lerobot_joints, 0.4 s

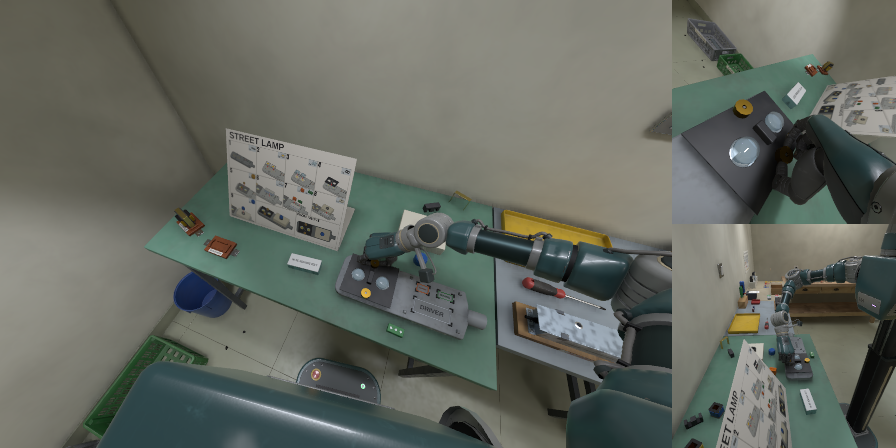R joints 73 47 -105 105 99 -36 -52, 425 -42 893, 5 2 -100, -10 99 2, 9, tips 17 30 107, 19 64 109, 7 45 69, -10 42 61, -22 41 56. Torso joints 800. Base. Camera 124 11 1510, 56 12 -82, 20 -98 0
{"j1.pos": 72.6, "j2.pos": 46.8, "j3.pos": -105.4, "j4.pos": 104.9, "j5.pos": 99.2, "j6.pos": -35.9, "j7.pos": -52.1, "grip.pos": 10, "thumb_x.pos": 16.7, "thumb_y.pos": 30.4, "thumb_z.pos": 107.2, "index_x.pos": 19.2, "index_y.pos": 64.3, "index_z.pos": 109.0, "middle_x.pos": 6.6, "middle_y.pos": 44.8, "middle_z.pos": 69.4, "ring_x.pos": -10.2, "ring_y.pos": 42.1, "ring_z.pos": 61.2, "little_x.pos": -22.0, "little_y.pos": 40.8, "little_z.pos": 56.0, "t1.pos": 799.7, "forward.pos": 0.0, "left.pos": 0.0, "turn_left.pos": 0.0}

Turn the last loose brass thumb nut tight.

{"j1.pos": 72.6, "j2.pos": 46.7, "j3.pos": -105.5, "j4.pos": 104.9, "j5.pos": 99.0, "j6.pos": -35.8, "j7.pos": -51.9, "grip.pos": 15, "thumb_x.pos": 18.5, "thumb_y.pos": 26.4, "thumb_z.pos": 106.4, "index_x.pos": 18.0, "index_y.pos": 68.6, "index_z.pos": 108.0, "middle_x.pos": 6.6, "middle_y.pos": 44.8, "middle_z.pos": 68.7, "ring_x.pos": -10.3, "ring_y.pos": 42.1, "ring_z.pos": 60.8, "little_x.pos": -21.3, "little_y.pos": 40.8, "little_z.pos": 55.3, "t1.pos": 799.6, "forward.pos": 0.0, "left.pos": 0.2, "turn_left.pos": 0.0}
